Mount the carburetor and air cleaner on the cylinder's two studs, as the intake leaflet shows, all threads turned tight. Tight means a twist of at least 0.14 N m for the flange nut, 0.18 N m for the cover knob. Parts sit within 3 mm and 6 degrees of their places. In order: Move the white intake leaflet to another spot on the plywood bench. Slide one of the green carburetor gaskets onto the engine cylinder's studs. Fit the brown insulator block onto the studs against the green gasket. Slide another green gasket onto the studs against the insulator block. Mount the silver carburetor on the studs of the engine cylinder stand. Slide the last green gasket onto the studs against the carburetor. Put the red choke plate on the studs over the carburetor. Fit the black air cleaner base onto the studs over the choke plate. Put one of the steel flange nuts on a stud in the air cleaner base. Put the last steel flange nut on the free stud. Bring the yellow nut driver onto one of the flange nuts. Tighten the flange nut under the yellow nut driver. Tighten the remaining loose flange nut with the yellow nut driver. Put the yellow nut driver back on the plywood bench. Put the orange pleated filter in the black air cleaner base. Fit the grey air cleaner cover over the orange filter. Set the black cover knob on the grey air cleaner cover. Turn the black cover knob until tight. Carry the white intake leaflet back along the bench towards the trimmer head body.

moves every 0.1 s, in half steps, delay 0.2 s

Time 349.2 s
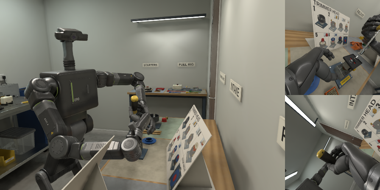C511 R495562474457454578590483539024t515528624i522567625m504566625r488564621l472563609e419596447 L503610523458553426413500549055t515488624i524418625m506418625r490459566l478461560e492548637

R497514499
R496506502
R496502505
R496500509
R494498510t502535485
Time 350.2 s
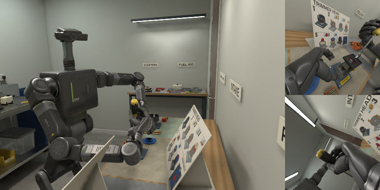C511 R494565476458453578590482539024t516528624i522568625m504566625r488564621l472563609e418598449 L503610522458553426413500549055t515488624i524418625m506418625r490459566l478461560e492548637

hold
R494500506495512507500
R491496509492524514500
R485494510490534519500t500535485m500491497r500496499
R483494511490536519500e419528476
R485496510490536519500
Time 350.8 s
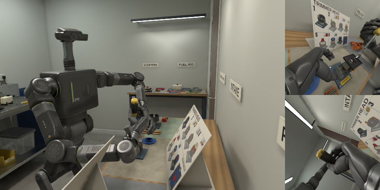C511 R494564478470454584595489528024t517528624i522568625m504566625r488564621l472563609e410602447 L503610523458553426413500549055t515488624i524418625m506418625r490459566l478461560e492548637

R487496509489536517500
R488496511489536517500
R487494514490536515500
R486490519486532512500
R486488524482528510500
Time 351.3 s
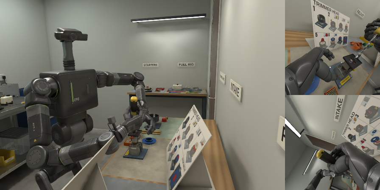C511 R493563480502460592600504499024t516528624i522568625m504566625r488564621l472563609e393605442 L503610522459553426413500549055t515488624i524418625m506418625r490459566l478461560e492548637

R488486527480526509500
R489488529479526507500
R490490531478526505500
R487490530480524504500
R486492528483518502500e493428438
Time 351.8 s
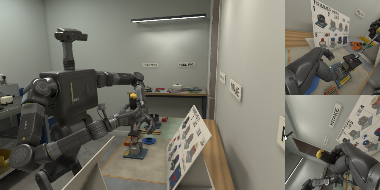C511 R492561486525477594597508476024t516528624i522567625m504566625r488564621l472563609e384597430 L503610523459553426413500549055t515488624i524418625m506418625r490459566l478461560e492548637

R486492521487516501500
R492494518488514500500
R495494516491514500500
R494494519487518501500
R493492524484522500500
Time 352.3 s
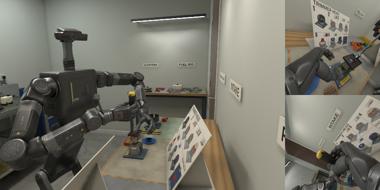C511 R490560491538488592593505462024t515528624i522567625m504566625r488565621l472563609e383594427 L503610523459553426413500549055t515488624i524418625m506418625r490459566l478461560e492548637

R490492528481528499500
R490492528480528497500
R491496521487526498500
R493498508495522498500
R496502500499518498500i498477491m500490496
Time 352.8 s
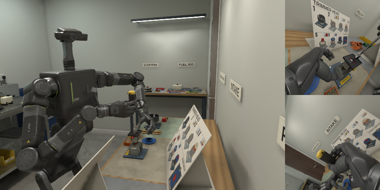C511 R489560497555501583583498445024t515528624i522567625m504566625r488565621l472563609e385609446 L503610523459553426413500549055t515488624i524418625m506418625r490459566l478461560e492548637

R497504495499514498500 L499498498
R497502495500508500500
hold
hold
hold
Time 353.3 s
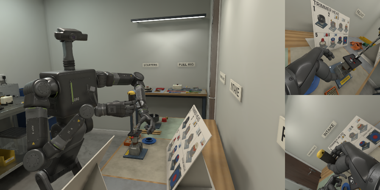C511 R489560497564501577577497436024t515528624i521567625m504566625r488565621l472563609e384613454 L503610523459553426413500549055t515488624i524418625m506418625r490459566l478461560e492548637

hold
R504500500501502502500 L529486523504500498500
R507502501502502504500t502527490i499482494m501492497r501496499 L555474543507500496500
Rt500509498i500494499m500497499r500499500 L563464548511500494500
Rt500499500i500501500m500501500r500501500 L542464531512502493500
Rt500499500r500502500l500502500 L528462519512502493500
Rt500499500i500502500m500502500r500502500l500503500 L527462515512500493500
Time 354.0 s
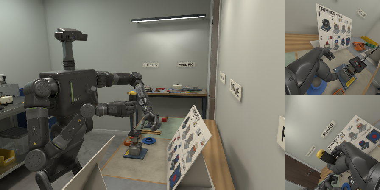C511 R490560497564502577577499436027t515526624i521568626m504567625r488565621l472563609e386614455 L513605530460558429413500549055t515488624i524418625m506418625r490459566l478461560e488545643

Rt500499500i500502500m500503500r500503500l500504500 L525460516512500493500
Rt500494500i500506500m500506500r500507500l500507500 L524440514519502489500e486476517
Rt500489500i500510500m500511500r500512500l500513500 L524414514528504485500
Rt500485500i500515500m500515500r500513500l499519500 L519390506534504479500
Rt500489500i500510500m500510500r500512500l500515500 L510376497538506477500
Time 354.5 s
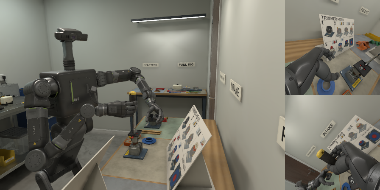C511 R490561497564502577577499436036t515522624i521573626m504572625r488571621l472569609e386614455 L518595534463568437414500550055t515488624i524418625m506418625r490459566l478461560e486537645

Ri500505500 L492374482538508477500
Rm500501500 L479376470536510478500
L462386455534510479500e535422447
L446396443534508479500
L429418429532504480500
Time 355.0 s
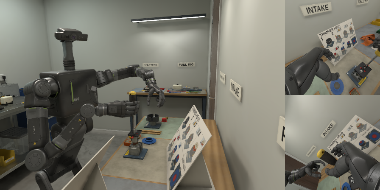C511 R490561497564501577577499436060t515509624i521585626m504584625r488585621l472587609e386614455 L519568533475589461416500555055t515488624i524418625m506418625r490459566l478461560e490526639

L416442418531500478500
R487498484500498500500e486488471 L411470409532494480500e527386362
R472498465500494500500e465476444 L411490405531490481500e513386337
R459498447498490501500e441458414 L421502406527488483500e501402335
R453498439500484500500e428438398 L435506410522490486500e490428346
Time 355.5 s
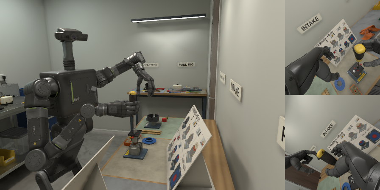C511 R489561496564502577577499436061t515509624i521585626m504584625r488585621l472587609e383612450 L502553516491599486416500555055t515488624i524418625m506418625r490459566l478461560e497500611

R459496445500480500500e431424394 L455502427516492491500e485452378
R467496457500480500500 L473498442
R481496474500486500500 L486494467504498498500
R492498490500492500500 L495496487
hold
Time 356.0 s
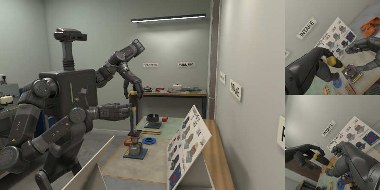C511 R479560483553502585585499447061t515509624i521585626m504584625r488585621l472587609e369597429 L491554498500600500413500549055t515488624i524418625m506418625r490459566l478461560e494489584

hold
hold
hold
hold
R500498504 L502500504
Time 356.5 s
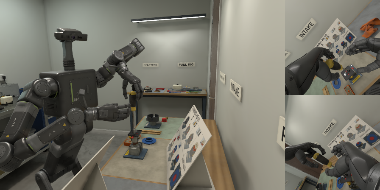C511 R479560483551502586586499449061t515509624i521585626m504584625r488585621l472587609e368595428 L490554498500600500413500549055t515488624i524418625m506418625r490459566l478461560e494489584

hold
hold
hold
hold
Lt500497500i500501500m500501500
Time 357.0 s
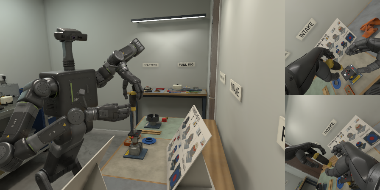C511 R479560483551502586586499449061t515509624i521585626m504584625r488585621l472587609e368595428 L491554498500600500413500549055t515488624i524418625m506418625r490459566l478461560e494489584

Lt500492500i500507500m500507500
Lt500487500i500512500m500512500
Lt500488500i500512500m500512500
Lt500490500i500510500m500511500
Lt500495499i500503499m500503499
Lt501484496i499507498m499508497r500500498l501500498
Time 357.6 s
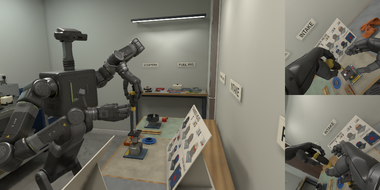C511 R479560483551502586586499449061t515509624i521585626m504584625r488585621l472587609e368595428 L491554498500600500413500549030t515475624i524431625m506430626r490459566l478461560e494489584

Lt503471490i498512496m499513494r500500497
Lt503469488i498515496m499515494l501500497
L499498503500530500500t503468487i498518495m500518493r500500497
L499498503500570500500r500500497l501500498
L500498504500600500500t502474490i498516495m500516494l500500498e537562580
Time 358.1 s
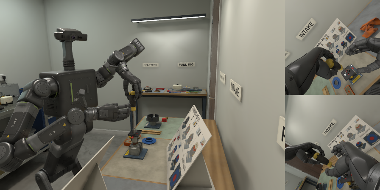C511 R479560483551502586586499449061t515509624i521585626m504584625r488585621l472587609e368595428 L490554498500600500415500553025t515472624i524432625m506431625r490459563l479460557e495489585

L503498505498608501500t502475491i498514496m500514495r500500497l500500498
L502496504498608501500l500500498
L500496500498606501500r500499497l500499498e543600529
L500498500500606500500t502477493i498512497m499513496l500499498e545610503
L500498500500606500500t501478493m499512496r500499498l500499498
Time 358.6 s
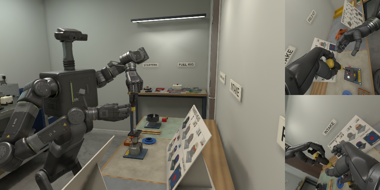C511 R479560484551502586586499449061t515509624i521585626m504584625r488585621l472587609e368595428 L491554498500600500482500598026t515473624i524433625m507432625r490459559l479460554e503507599

L501498502500610500500t501480494i498511497r500499498
L498498501500612500500t501481494i499510497m500510496l500499499
L498498501500614500500r499499499l500499499
L497498499500616500500t501479494m500511496r499499499e507530409
L497498499500614500500t501476492i498512496m500512495
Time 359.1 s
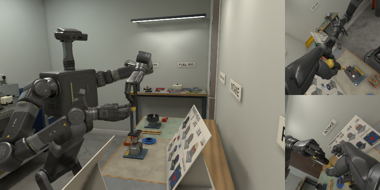C511 R479560483551502586586499449061t515509624i521585626m504584625r488585621l472587609e368595428 L491554498500600501565499576026t515473624i524433625m506432625r490458556l478458551e510525589

R498498501 L498498501500614500500t502475491m500513495r500499500e491496396
L496498502500598500500t501485496i499507498m500508497
L496496502499560498500t500497500i500501500m500501500r500501500
Lt500501500i500499500m500499500r500501500
L500498504499500498500t500502500i500498500m500499500
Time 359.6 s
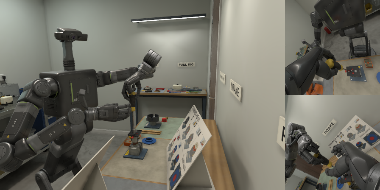C511 R479560483551502586586499449061t515509624i521585626m504584625r488585621l472587609e368595428 L491554498500600500600500506027t515474624i524432625m506431625r490457556l478458551e509526568

L500498504500478500500t500502500i500498500m500498500
L502498504500436500500t500502500i500498500m500498500e509494561
L500498504500398500500t500503500i500497500m500496500
L500498504500376500500t500503500m500498500r500501502l500501501e504480616
L498498505500372500500i500498500r500501506l501502505
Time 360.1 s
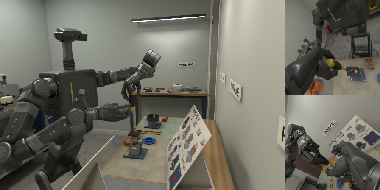C511 R479560483551502586586499449061t515509624i521585626m504584625r488585621l472587609e368595428 L491554498500600500593500538034t515477624i524429625m506428626r490458556l478458551e510525577

L497496504500376500500r500501505l500501504
L496498502497380499500l501502504e475434580
L497498499497388499500r500500502l501502503
L498498501497394499500r500500502l501501503
L498498501498398501500r500500502e468424508
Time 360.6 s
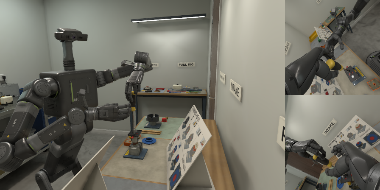C511 R479560483551502586586499449061t515509624i521585626m504584625r488585621l472587609e368595428 L491554498500600501519499598037t515479624i524427625m506427626r490459562l479461556e506514598

L498498501498398501500r500500502
L497496499500396500500r500500502l500500502
L497498499500388500500r500500502
L499498498500382500500t500497500i500503500m500504499r500500502e457422417
L500498500500376500500t500495500i500504500m500506499
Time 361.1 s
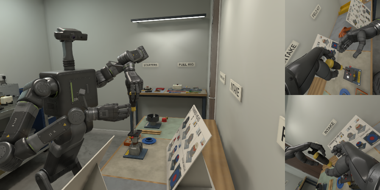C511 R479560483551502586586499449061t515509624i521585626m504584625r488585621l472587609e368595428 L491554498500600500440499580037t515479624i524427625m506427626r490459565l479461559e499497593

L500498500500386500500i500504500
L498498501500424500500t500496500i500504500m500504500
L499498503502478499500t501493498i499503499m500503499
L500498504502546499500t502479494i498509498m499509497r500500497l501499498e515514540
L501500506501594502500t504466487i498516495m499516493l501500497
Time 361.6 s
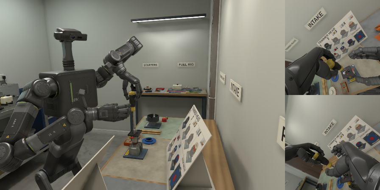C511 R479560483551502586586499449061t515509624i521585626m504584625r488585621l472587609e368595428 L490554497500600500402500521029t515476624i524432625m506432625r490459566l479461560e491486576

L501498506499618503500i498516495r500500497e547562602
L500498504498622501500t504466485i498518494m500517492r500500497l501500497
L498498501497616499500t503466486r500500497
L499498498498610501500t503468487i498517495m499517493l501500497
L499496498500604500500t503470488i498515495m499516493r500500497l500500498
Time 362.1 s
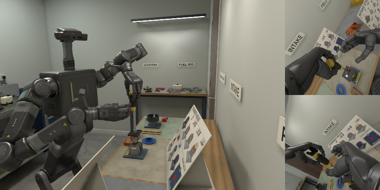C511 R479560484551502586586499449061t515509624i521585626m504584625r488585621l472587609e368595428 L491554498500600500460500591025t515472624i524433625m507432625r490460561l480461555e500500596

L500498500500602500500t502474490i498513496m499514494l500500498
L500498500498602501500t502477493i498511497m500512496r500499497l500499498
L501498502498606501500t502480493i498510497m500511496
L498498501498612501500t501482495i498509498m500509497
L498498501500620500500t501483495i499508498r499499499l500499499e518548420
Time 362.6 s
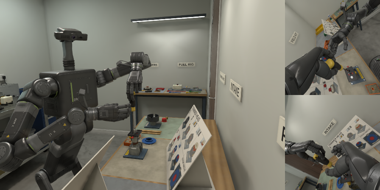C511 R479560483551502586586499449061t515509624i521585626m504584625r488585621l472587609e368595428 L491554498500600501533499595025t515473624i524433625m506432625r490459558l479460552e508517596

L497498499500626500500t501481494i499509497m500510496
L497498499500628500500t502477493i498511497m500512496e500518384
L497498499500626500500t502474491i498513496m499513495r500499499l500499499
L496496502500592500500t503471489i498515496m499515494
L496496502500546500500r500499499
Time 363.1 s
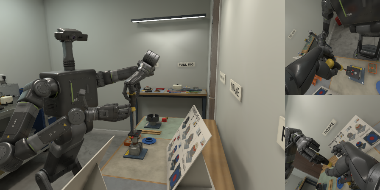C511 R479560483551502586586499449061t515509624i521585626m504584625r488585621l472587609e368595428 L491554498500600500597500524025t515473624i524432625m506432625r490458557l479459551e509525574

Lt503471489i498516495m500517493
Lt502479494i498512497m500513495r500499499
L500498504499500498500t501481495i498511497m500512496
L499498503t501482495i498509497m500511496
Lt501484496i499508498m500509497
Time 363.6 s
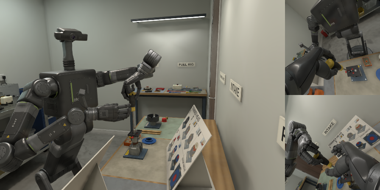C511 R479560483551502586586499449061t515509624i521585626m504584625r488585621l472587609e368596428 L491554498500600500600500504025t515473624i524433625m506433625r490457556l478458551e508526568

Lt501490498i499504499m500505498
L499498503500498500500t500498500i500501500m500501500
Lt500501500i500499500m500499500
L499498503500494500500i500498500m500498500
L499498503500478500500t500501500i500498500m500498500
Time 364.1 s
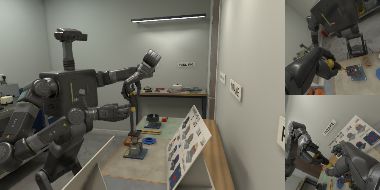C511 R479560483551502586586499449061t515509624i521585626m504584625r488585621l472587609e368595428 L491554498500600500600500505028t514476624i524433625m507432625r490457555l478458551e508525568

L499498503500436500500t500502500i500497500m500498500e509492561
L497498504500398500500t500505500i500495500m500496500r500502502l500501502
L498496505500378500500t500504500i500497500r500501503l500501503e503478614
L498498505498374501500i500498500r500502507l501502506
L499498503497374499500t501500500r500500505l500501504e485456597
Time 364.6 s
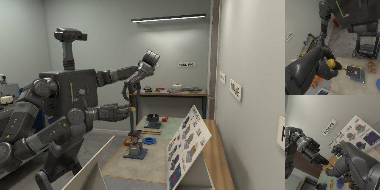C511 R479560483551502586586499449061t515509624i521585626m504584625r488585621l472587609e368595428 L491554498500600501577499564038t514480624i524427625m507427625r490458558l478459553e510523583

L496498502497380499500r500501503e473430579
L496496502497388499500r500500502l500500502
L496496502498394501500r500500502
L497496499498398501500r500500502
L497498499500398500500r500500502l501500502e464418483
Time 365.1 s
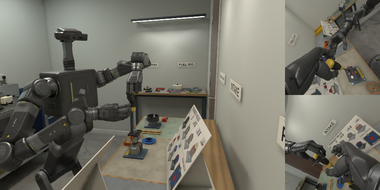C511 R479560483551502586586499449061t515509624i521585626m504584625r488585621l472587609e368595428 L491554498500600500503500600038t515480624i524427625m507426625r490459563l478460557e504509599

L500498500500396500500
L500498500500390500500
L499498498500382500500t500497500i500503500m500504500r500501501e454422416
L497498499500376500500t500495500i500505500m500505500
L500496500499384498500m500505500l500501500e446438397
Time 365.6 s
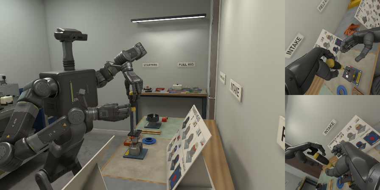C511 R479560483551502586586499449061t515509624i521585626m504584625r488585621l472587609e368595428 L491554498500600500419500559035t515478624i524428625m507428625r490459566l479460559e496491589

L498498501499426498500t500496500i500505500m500505500
L499498503500478500500t500499500i499500500m500501500
L500500504501546502500t501484496i499506498m499508497r500500498l500500499
L501500506501594502500t503470490i498513496m499514494r500500497l501500497e543546583
L501498506500620500500t504464486i498516495m499518492
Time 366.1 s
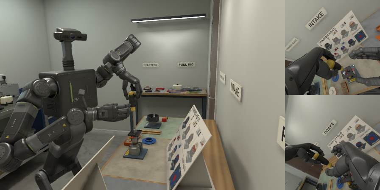C511 R479560483551502586586499449061t515509624i521585626m504584625r488585621l472587609e368595428 L490554497500600500404500530028t515475624i523433625m506431626r490460566l479461559e490484579

L499498503498622501500t503467486r500500497l501499497
L500498500498616501500i498516495m500520492r500500497l501499497e542578573
L499498498498608501500t502470488i498515495m500518492
L499498498500604500500t501473490i499513496m500517493r500500497l500500498e542594527
L500498500498606501500t500476492i499511497m499514495l500500498e545606503
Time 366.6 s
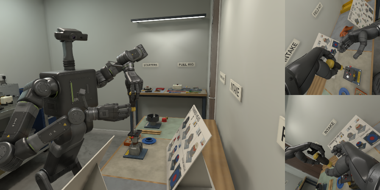C511 R479560483551502586586499449061t515509624i521585626m504584625r488585621l472587609e368595428 L491554498500600501467499594024t516472624i523435625m507432625r490460561l479460555e501501598

L501498502500608500500t500480494i499509498m499513496r500499497l500500498
L501498502498614501500t500483495i498507498m499511496l500499498
L498498501500620500500t499486497i499505499m500510497
L498498501500624500500t499488497m500508497r499499499
L497498499500626500500t499487497m500509497l500499499e508532398
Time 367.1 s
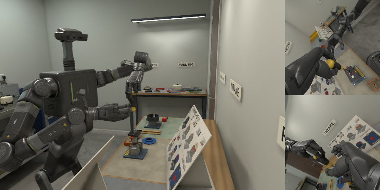C511 R479560483551502586586499449061t515509624i521585626m504584625r488585621l472587609e368596428 L491554498500600501553500585025t516474624i523435625m506432626r491459557l479460552e509521592

L497498499500628500500t500486496r499499499
L497498499500620500500t500489497i499504499m500507497e489506388
L496498502500580500500t500496499i500501499m500503499
Lt500501500i500499500m500499500r500500501l500501501
L498498505499504498500t500501500i500499500m500499500
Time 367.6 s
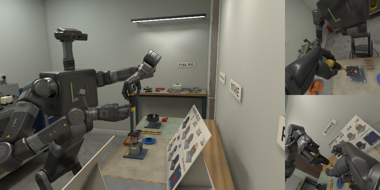C511 R479560483551502586586499449061t515509624i521585626m504584625r488585621l472587609e368595428 L491554498499600500600501508026t515474624i524435625m506431626r490458556l478459551e509526569

L500498504499488498500t500502500i500498500m500498500
L502498504499450498500t500502500i500497500m500498500
L501498502502408499500t500505500i500495500m500495500r500501501l501500501e509492584
L499498503500380500500t500504500i500495500m500497499r500500503
L498498505500374500500t500502500r500501504l501501505e497470611
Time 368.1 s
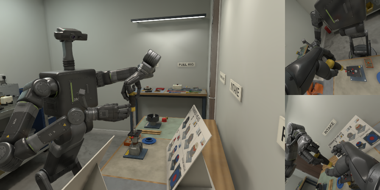C511 R479560483551502586586499449061t515509624i521585626m504584625r488585621l472587609e368595428 L491554498500600501591499542035t515479624i524430625m506427626r490459558l478460552e510526576

L497496504497376499500
L496496502497378499500m500501500l500501503e476434586
L496498500497386499500r500500502l500500502
L498498501498392501500r500500502l500500502
L498498501498398501500r500500502e467424514
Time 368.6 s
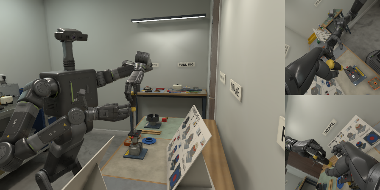C511 R479560483551502586586499449061t515509624i521585626m504584625r488585621l472587609e368595428 L491554498501600500516499599038t515480624i524427625m506427625r490460562l478461557e507514597

L498496501498398501500r500500502l500500502
L498498501500398500500r500500502
L498498501500392500500r500500502
L499498498500384500500t500498500m500501500e458420420
L499498498500378500500t500495500i500504500m500505500l501500500
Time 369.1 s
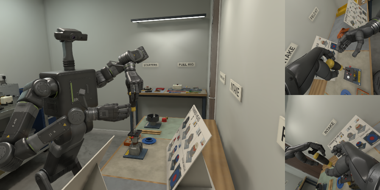C511 R479560483551502586586499449061t515509624i521585626m504584625r488585621l472587609e368595428 L491554498500600500444500583038t515480624i524427625m506427625r490460565l478461559e499497595

L499498498500378500500e447432390
L498498501500410500500t500496500m500505500
L499498503500458500500t500496500i500504500m500504500
L500498504500526500500t500501500m500501500
L501500506501582502500t500490497i499503499m500505498r500500499
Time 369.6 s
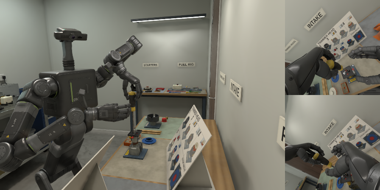C511 R479560483551502586586499449061t515509624i521585626m504584625r488585621l472587609e368595428 L490554497500600500402500521029t515475624i524432625m506432626r490460566l479461559e490485576

L501500506500614500500t502476492i498509497m499512495r500500497l500500497e548560599
L500500504500622500500t503464485i498514495m499517492
L498498501500618500500i498515495m499518492r500500497
L499496498500612500500t502467486i498516495m499519492r500500497l501499498
L499496498498606501500t502468487l501499498
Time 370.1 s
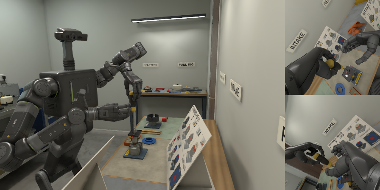C511 R479560484551502586586499449061t515509624i521585626m504584625r488585621l472587609e368595428 L491554498500600501446499584022t517471623i523434624m506433625r490460563l479461557e500498594

L500496500498604501500t501471488i499514496m500517493r500500497l501499498
L501498502498602501500t500474491i499511497m501514495r500500497l500500498
L501498502498606501500t499479493i500509498m501511496l500500498
L498498501500612500500t499484495i499506498m500510496r500499497l500500498
L497498499500618500500t498488497i500504499m500508497l500499498e520552425
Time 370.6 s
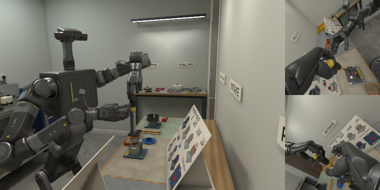C511 R479560483551502586586499449061t515509624i521585626m504584625r488585621l472587609e368595428 L491554498500600500536500593022t516471624i523435625m506433625r490460559l479460553e507516597

L497498499500622500500t498490498i500503499m500507498
L497498499500626500500i500504499r500499499l500499499e503524393
L497498499500628500500t499487497i499505499m500508497l500499499
L498498501500604500500t499487496r500499499
L496498502500560500500t499486496i499506498m500511496r499499499
